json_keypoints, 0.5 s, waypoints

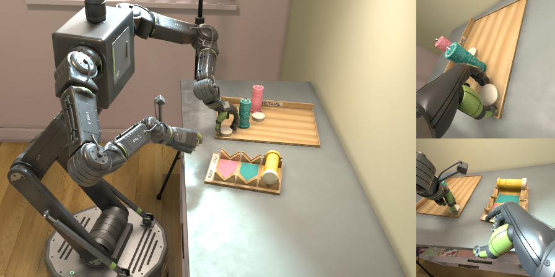R 343 -45 95, -6 71 -70, 100 8 0, 43, tips 15 7 124, 15 86 125, 6 44 74, -10 40 66, -22 39 60. L 443 165 27, 0 0 -100, -65 -76 0, 55, tips 15 -11 125, 24 -81 126, 7 -81 126, -10 -40 66, -21 -39 60. Base. Camera 646 -1458 1081, -14 82 -56, 98 20 5
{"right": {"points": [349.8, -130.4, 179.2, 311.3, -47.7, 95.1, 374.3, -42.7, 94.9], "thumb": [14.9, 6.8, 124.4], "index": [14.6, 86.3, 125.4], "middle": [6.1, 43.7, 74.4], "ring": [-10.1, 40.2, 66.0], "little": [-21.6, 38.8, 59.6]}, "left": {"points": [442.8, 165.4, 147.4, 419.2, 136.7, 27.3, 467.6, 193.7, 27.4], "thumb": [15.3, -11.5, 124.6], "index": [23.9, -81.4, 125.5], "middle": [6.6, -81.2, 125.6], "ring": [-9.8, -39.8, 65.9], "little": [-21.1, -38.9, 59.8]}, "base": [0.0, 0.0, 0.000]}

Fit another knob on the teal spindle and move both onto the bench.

{"right": {"points": [349.6, -130.3, 179.3, 311.1, -47.6, 95.3, 374.0, -42.6, 95.0], "thumb": [14.7, 6.3, 124.5], "index": [14.7, 86.8, 125.4], "middle": [6.1, 43.7, 74.5], "ring": [-10.2, 40.3, 65.5], "little": [-21.0, 39.0, 59.3]}, "left": {"points": [441.6, 165.0, 141.9, 426.6, 145.8, 21.9, 458.3, 183.3, 22.0], "thumb": [17.1, -41.2, 118.7], "index": [23.0, -65.8, 123.6], "middle": [5.6, -65.5, 121.8], "ring": [-9.8, -40.3, 63.4], "little": [-21.1, -38.9, 57.8]}, "base": [0.0, 0.1, 0.000]}
